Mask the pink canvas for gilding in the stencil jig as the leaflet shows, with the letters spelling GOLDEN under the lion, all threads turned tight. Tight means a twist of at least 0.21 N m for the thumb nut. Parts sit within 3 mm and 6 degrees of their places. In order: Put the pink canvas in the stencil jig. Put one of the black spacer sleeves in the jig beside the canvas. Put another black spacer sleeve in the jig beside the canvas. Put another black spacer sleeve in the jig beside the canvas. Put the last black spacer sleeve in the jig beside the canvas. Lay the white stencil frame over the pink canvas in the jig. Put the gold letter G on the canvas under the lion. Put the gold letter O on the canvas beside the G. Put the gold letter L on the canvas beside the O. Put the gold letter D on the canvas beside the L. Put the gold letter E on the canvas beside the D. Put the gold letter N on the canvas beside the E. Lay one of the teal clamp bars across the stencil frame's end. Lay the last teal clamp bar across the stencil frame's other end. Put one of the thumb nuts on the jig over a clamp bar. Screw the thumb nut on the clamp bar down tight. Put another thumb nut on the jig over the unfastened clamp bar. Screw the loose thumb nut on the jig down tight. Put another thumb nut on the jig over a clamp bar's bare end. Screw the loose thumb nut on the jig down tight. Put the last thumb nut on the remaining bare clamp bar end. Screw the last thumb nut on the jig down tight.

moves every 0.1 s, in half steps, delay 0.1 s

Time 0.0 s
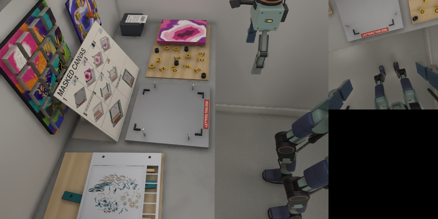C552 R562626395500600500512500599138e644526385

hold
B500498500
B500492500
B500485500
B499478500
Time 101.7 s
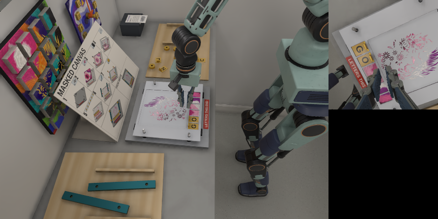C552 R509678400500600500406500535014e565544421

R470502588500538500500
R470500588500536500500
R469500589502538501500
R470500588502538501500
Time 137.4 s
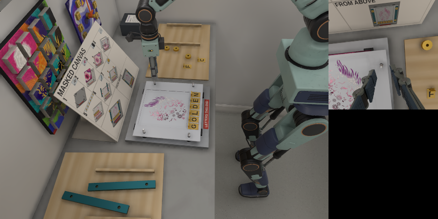C552 R480676436500600499499501600035e553557428

B502511500
B502514500
B502516500
B502519499
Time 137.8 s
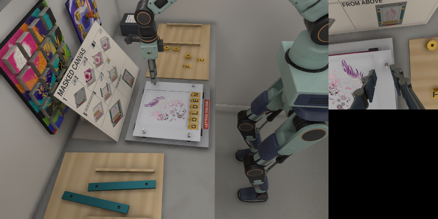C552 R479676431500600500499500600035e551557423

B503521499
B503524500
B503526500
B504529499
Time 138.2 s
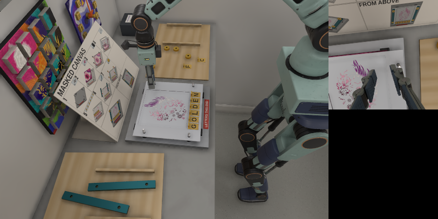C552 R477676422500600499499501600035e549557413

B504530499
B504532500
B504534500
B505536499
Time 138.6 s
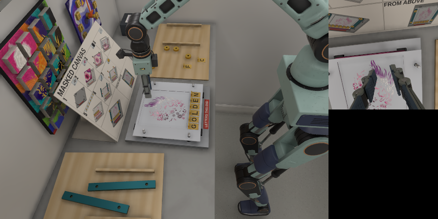C552 R473676409500600500499500600035e545557399

B505537499
B505537499
B505538499
B505540499
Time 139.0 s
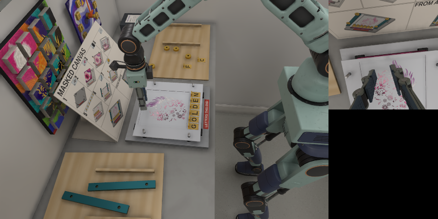C552 R469676394500600500499500600035e541557383

B505540500
B505540500
B505539499
B505539499
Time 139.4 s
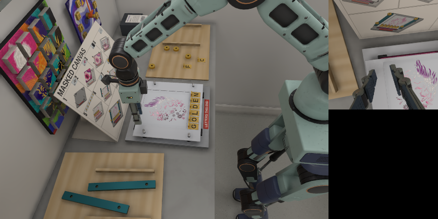C552 R465676377500600500499500600035e537557367

B505539499
B505538500
B505537500
B504535499
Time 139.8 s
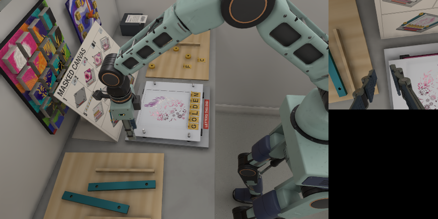C552 R461676361500600500500500600035e533557351

B504534499
B504532499
B504531500
B504529500
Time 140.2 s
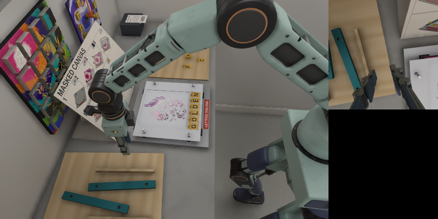C552 R457676347500600500500500600035e529557337

B504527500
B503524499
B502521499
B502518500
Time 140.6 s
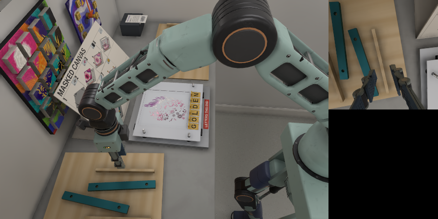C552 R454676336501600500500500600035e527557327

B502516500
B502514500
B502511500
B501507500
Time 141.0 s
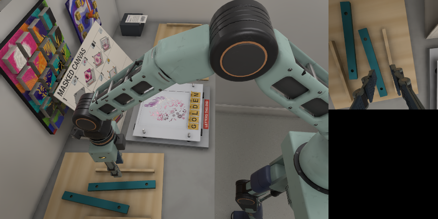C552 R453676329500600500500500600035e525557321

B500504500
hold
hold
hold
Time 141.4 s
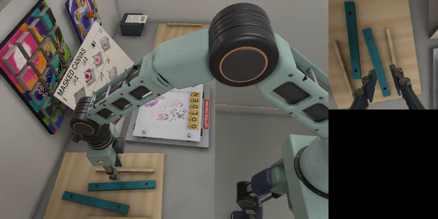C552 R452676328500600500500500600035e525557320

R502518494
R501538487
R500552481500498500500
R499552483
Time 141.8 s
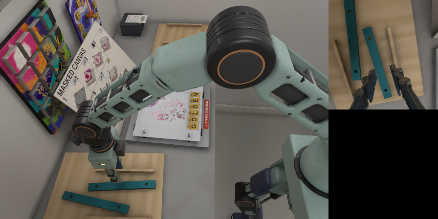C552 R452681326501600500500500600035e522560319

R501548487500498500500
R501542491
R500536493
R499530497
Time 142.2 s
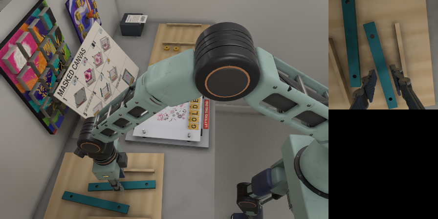C552 R452691324501600500499500600035e519565318

R500518500
hold
hold
R500500500500500500482
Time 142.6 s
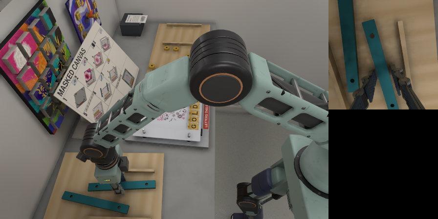C552 R452694323500600500499500600035e518566318

hold
hold
hold
hold
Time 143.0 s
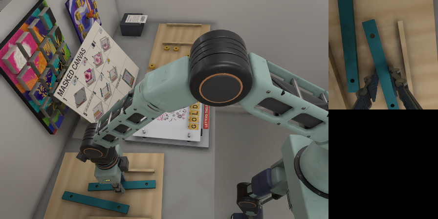C552 R452694323501600500499500600025e518566318

hold
R500484500
R502456501
R510432511
R523422527500502500500
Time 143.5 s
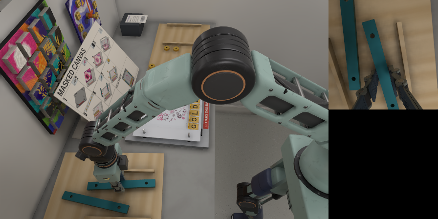C552 R453688324500600500498500600025e521561318

R542436550500506500500
R559466571500508500500
R569490582498508499500
R571498586499508497500
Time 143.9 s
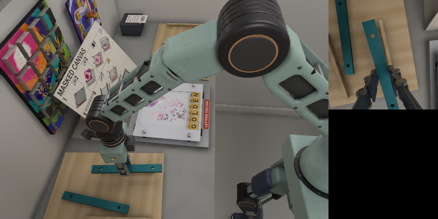C552 R463678336499600500503500600025e531551324

R571500586501508498500
R572500584501508498500
R572498584501510498500
R570498584500510500500
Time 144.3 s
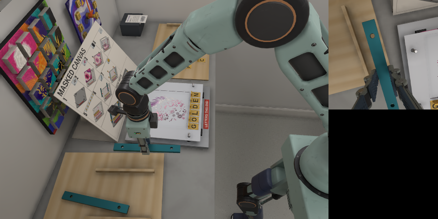C552 R479678354500600499509501600025e539546332

R561502572500506500500
R547508553501504498500
R527508532501504498500
R510504514
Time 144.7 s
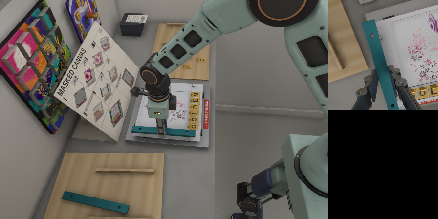C552 R491679368500600499514501599025e543545338

hold
hold
hold
hold
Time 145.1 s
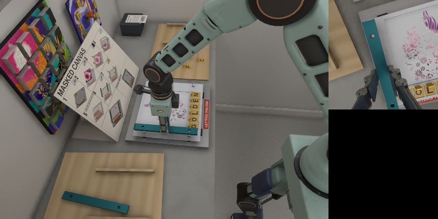C552 R491679369500600500514500599025e543545338

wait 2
R500500500
R500504500
R500508500
R500510500
R500510500
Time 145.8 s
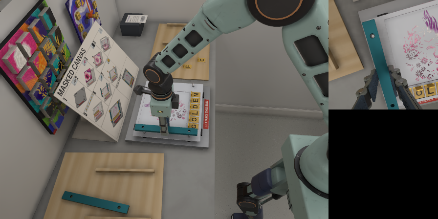C552 R491680369500600500514500599025e542546339

R500510500
R500508500
R500508500
R500508500
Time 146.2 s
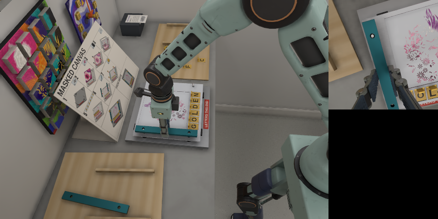C552 R491683369500600500514500599025e541547339

R500510500
R501510498
R500510500
R500508500
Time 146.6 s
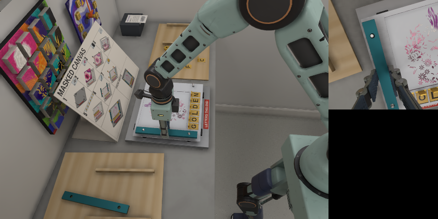C552 R491685369500600500514500599025e540548340

R500508500
R500506500
hold
hold
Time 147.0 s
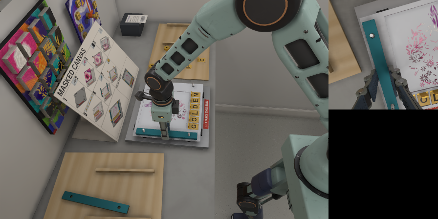C552 R491687369500600500514500599025e539549341

hold
hold
hold
R500500500500500500510
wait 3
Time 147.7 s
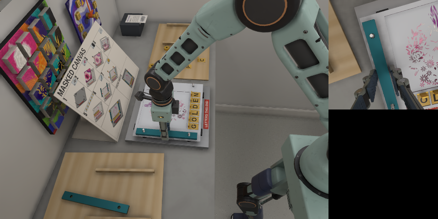C552 R491687369500600500514500599036e539549341

R500488500
R500464500
R487454487
R464464463500502500500
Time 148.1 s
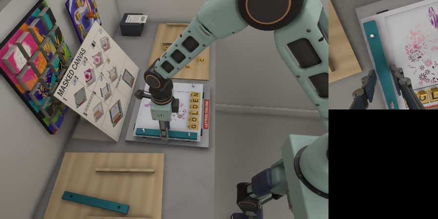C552 R491682369500600500514500599036e542546338

R442480442
R432494431501502498500
R429500429501504498500
R427500428500504500500
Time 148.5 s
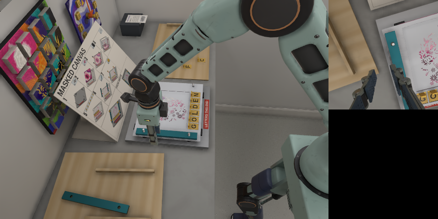C552 R478678356501600500516500599036e536548330

R428500431
R429500429499502502500
R427502428499504502500
R427502428
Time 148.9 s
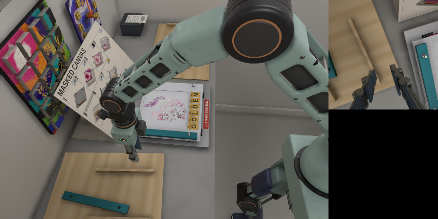C552 R463678341501600500518500598036e528554323

R427500428500504500500
R427500428
R429500429499502502500
R428500431499502502500
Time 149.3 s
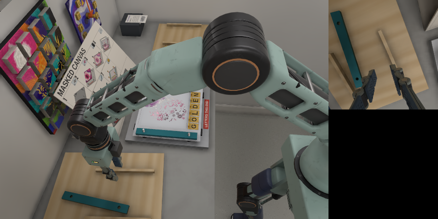C552 R447678325502600500521500598036e520563315

R433506434501504503500
R440518441
R457530459499502502500
R477540481
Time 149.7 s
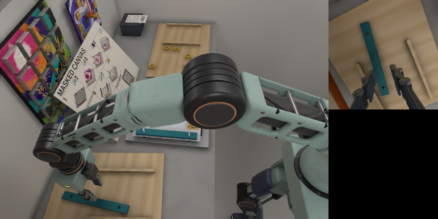C552 R433680312501600500523499597036e512576309

R493534493
R498516499
hold
hold
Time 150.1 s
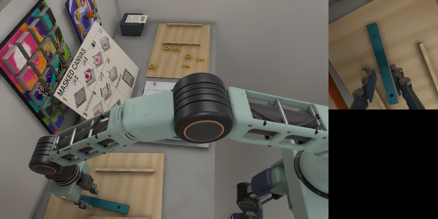C552 R431686310501600500523500597036e511579309

hold
R502516501
R502534501
R502540501
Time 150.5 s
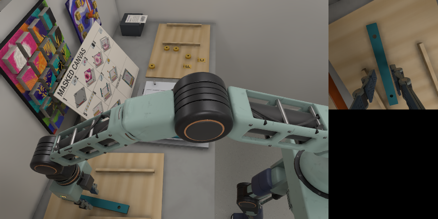C552 R432688310501600500523500597036e510581309

R499532502
R500518500
R500508500
hold
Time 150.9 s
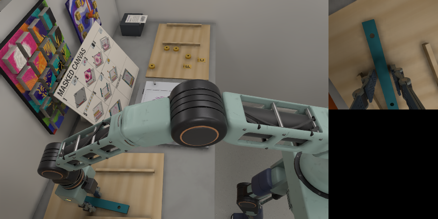C552 R432694310501600500523500597036e509583309

R500500500499500502481
hold
R500498500
hold
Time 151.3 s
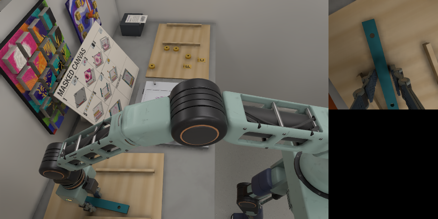C552 R432694310500600499523501597026e510583309

hold
hold
R500494500
R500472500
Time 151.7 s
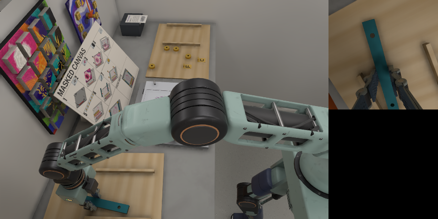C552 R432694310500600499523501597025e510582309

R502444504
R518426516501498498500
R538426534
R558450554500498500500
